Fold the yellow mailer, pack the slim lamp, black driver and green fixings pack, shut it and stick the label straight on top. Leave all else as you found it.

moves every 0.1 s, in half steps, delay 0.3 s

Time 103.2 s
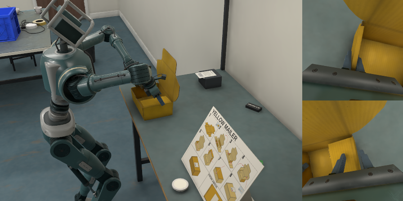C531 R502753668543589514530500405039e480673592 L481770722540591514529501404009e422690773

R507508508497500501500
R500510500497500501497 L500506504
hold
hold
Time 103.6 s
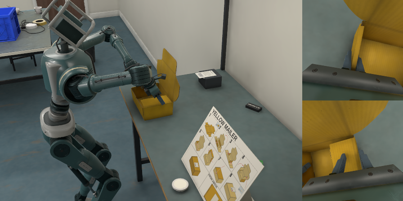C531 R503752669543589516531502405041e480674591 L482770722540591514529501404009e422690773

hold
hold
hold
hold
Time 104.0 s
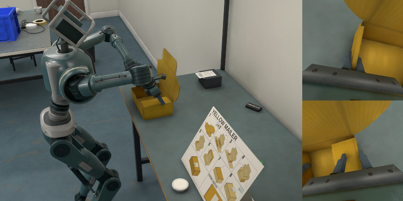C531 R503753669544589515531501405039e480674592 L482770723540591514529501404009e422690773

hold
R501502494499500502507 L501512503
R501498489498500504500 L501518503
R500496487497502505500
R500494487497500505500e495488493
R502494487497500505500
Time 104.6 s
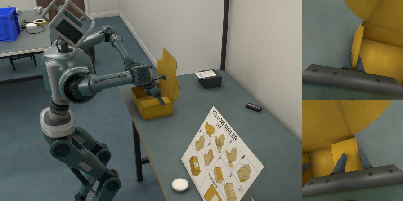C531 R503753668544589515531501405044e480674592 L482770723540591514529501404009e422690773

R501494489
R501498494
R501502498499500502500
R498518508
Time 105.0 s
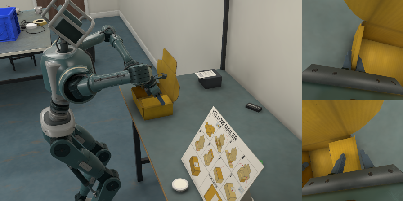C531 R503751666541590514531500405046e479671590 L482770723540591514529501404009e422690773

R497534516499500502496
R497544516
R499548511
R500554504
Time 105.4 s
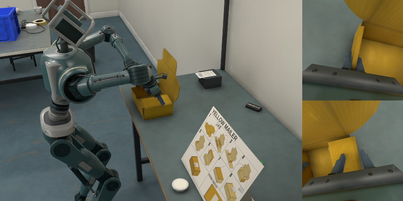C531 R502751665540591513530500405046e479672589 L482770723540591514529501404009e422690773

R501552503499500502496
R504550497e507520514
R505546494498500499492e506518512
R508530493
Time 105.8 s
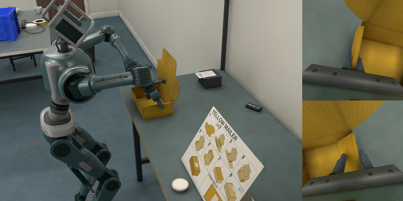C531 R502760668540591513530501405042e481677594 L482770723540591514529501404009e422690773

R509514491500500500469
R511502485
R511498485e497508479
R509500491e499516484
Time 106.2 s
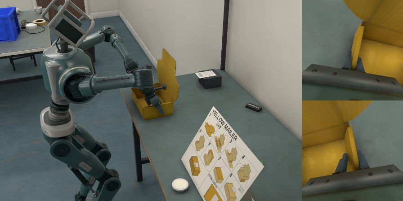C531 R502768667540591513530500405030e482681595 L482770723540591514529501404009e422690773

R506500496e500516487
Re499508488
R505498498
hold
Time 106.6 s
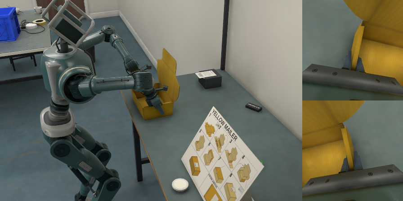C531 R503768665540591513530500405009e482682592 L482770723540591514529501404009e422690773

hold
R505508498500500500509
R505518498
R505526498
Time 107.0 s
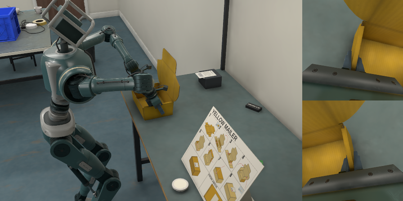C531 R503768665540591513530500405009e482684591 L482770723540591514529501404009e422690773

R504530497
R504534495
R506538496501500498509
R506536496
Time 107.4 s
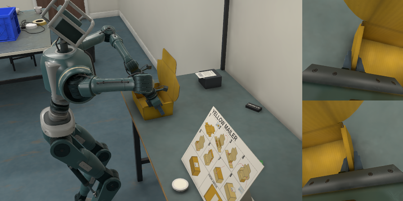C531 R503769665540591512530500405009e482684592 L482770723540591514529501404009e422690773

R508534497
hold
hold
R510518498503500493490
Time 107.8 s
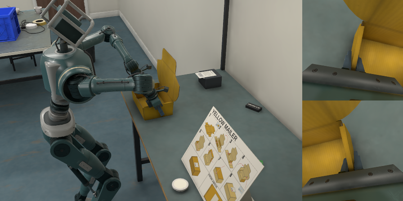C531 R503770665537592512530500405010e482685592 L482770723540591514529501404009e422690773

R510504498503500493512
R510496498
R510492498
R509490500
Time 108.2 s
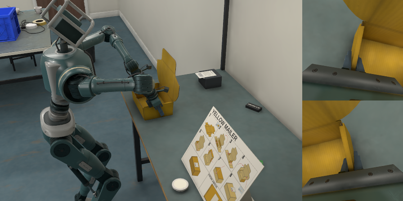C531 R502770665536593512530500405009e482685592 L482770723540591514529501404009e422690773

hold
R511494501504498491500
hold
hold
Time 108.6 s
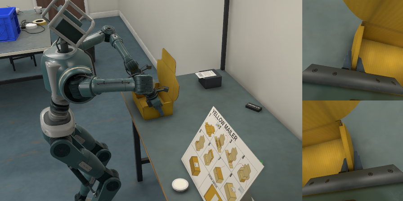C531 R502770665536592511530499405010e482685592 L482770722540591513529501404009e422690773

hold
R500500500 L501514503499500502515
R498494499 L501502503
R494462499500500500503e494470495 L496468500
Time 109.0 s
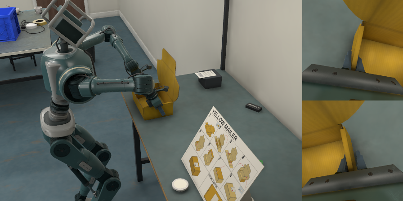C531 R504769664540591513530500405022e482685591 L482770722540591514529501404009e422690773

R490424497 L489428499
R487404496 L484406497e480448510
R484410492500496500540 L483404494500504500540e474442512
R477438478496474505540 L479404492500524500540
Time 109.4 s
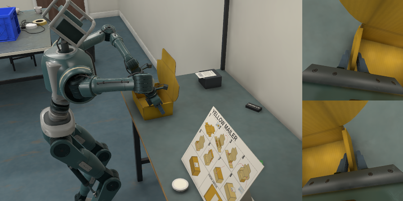C531 R503766664539591513530500405024e481683590 L482768723539591513529501404024e421689773

R467468462491450509540 L473406492500544500540
R462484455489436510540 L471404491500554500540
R462486455488434512540 L471404491500558500536
R462486455488434512500 L471404491499558502500
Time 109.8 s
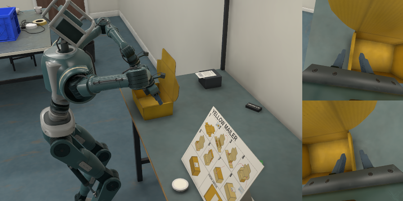C531 R498748661536592516542499409047e477673583 L477746721541591509519501402046e416677776

R462486455488434512500 L470406492499558502500e449476518
R462486453488434512500 L470406492500558500500
R463486456490438511500 L470406492500558500500
R477492474495458506500 L471406491502558501500
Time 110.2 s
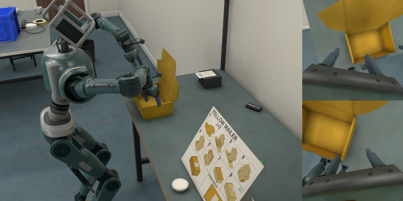C531 R490744651520596521579497438083e470674569 L471725719540591491478500402082e403672783

R492498489 L471406491502558501500
L471406491500558500500
L472412493500554500500
L482444496500534500500
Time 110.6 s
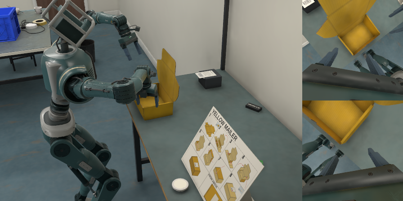C531 R484742644506598520596500470091e465676560 L465705718533592476440501420086e396668785

L495480497
hold
L500502500500500500500
L500502500
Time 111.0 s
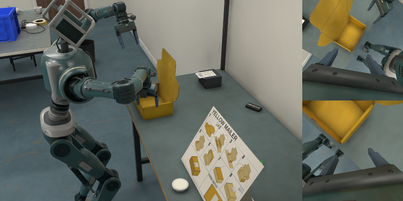C531 R484742644506598520596500470091e465677560 L460690716524591467419500442086e396666784

hold
hold
hold
R499500497 L501500498
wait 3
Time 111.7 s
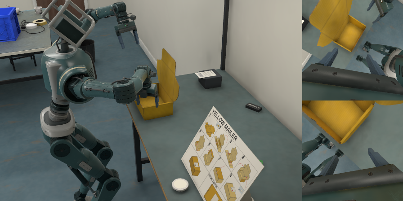C531 R484742644506598520595500470091e465677560 L460691716523591467419500442086e396666784

B500499499
B500497496
R500500500 B501493491
B501488485
B501483479
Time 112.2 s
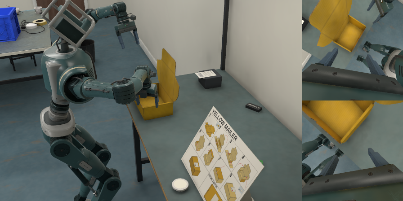C531 R484742643506598520595500470091e464677560 L461691716523591467419500442086e396666784

B501478473
B502473467
B502469463
B502467459
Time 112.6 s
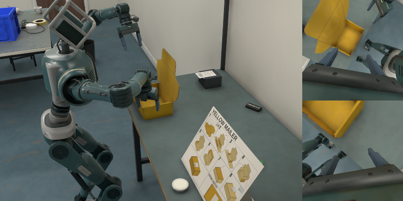C531 R485742633507598520594500465091e462677552 L465691707522591466416500446086e403666779

B502465456
B502463454
B502461453
B501461452
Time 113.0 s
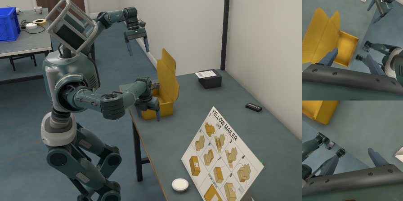C531 R487742609509598519589500455091e455677533 L475691684518592464410500456086e420666764

L498500500 B501462453
B502464455
B502466457
B502468460
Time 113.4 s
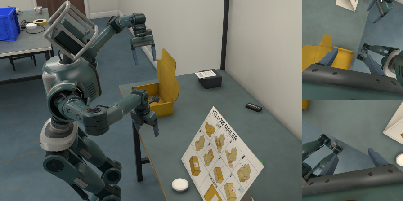C531 R484742579512598517582500443091e443677508 L483691655513592462405500468086e440666742

B502471464
B502475469
R500500502498500502500 B501479475
B501484481
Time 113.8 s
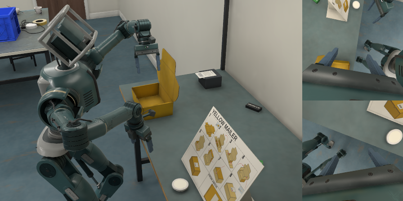C531 R479742553514598516575500434091e429677487 L487691629508592461402500480086e455666720

B501489487
B500495493
B503497493
B512496484
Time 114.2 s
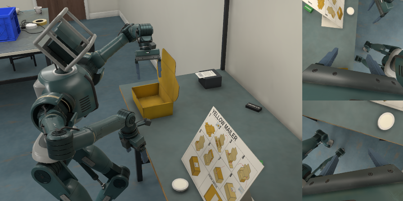C531 R474742539514598514570500429091e419676475 L488691614505592460401500487086e463666705

B524490470
B535485455
B544480442
B550476432
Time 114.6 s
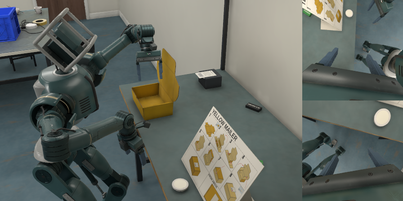C531 R474742534515598513567500426091e417676472 L490690608504591460400500491086e467666700

B554474427
B556473425
B555474426
B551476431
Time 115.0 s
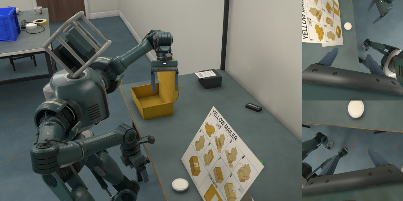C531 R478742508517598511554500416091e412676458 L507691578497591460400500508086e497666676

B544479440
B535483452
L499498503500500500500 B525489466
B514494481
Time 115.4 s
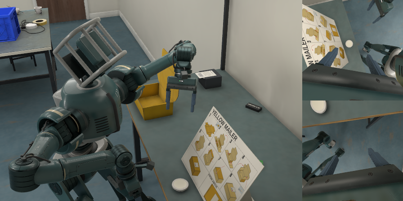C531 R477742476519598507535500406091e401676441 L520691538488592462404500528086e530666636

hold
hold
hold
hold
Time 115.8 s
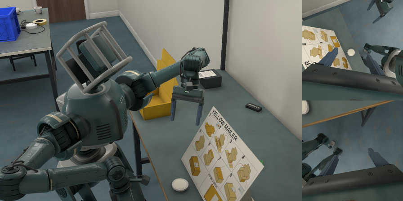C531 R474742462519598506527500404091e394676434 L522691521485592463407499537086e544666612

hold
hold
hold
R526506535 L543500520
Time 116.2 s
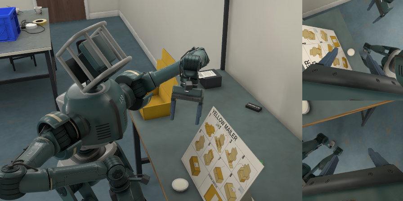C531 R473742463519598506527500404091e394676434 L522691522485592463407500537086e543666613

R552514569 L588500540
R567518590 L612502553
R566518588e615476516 L609502551
R562516586e615480526 L605500548
R562516586e613488534 L606500550
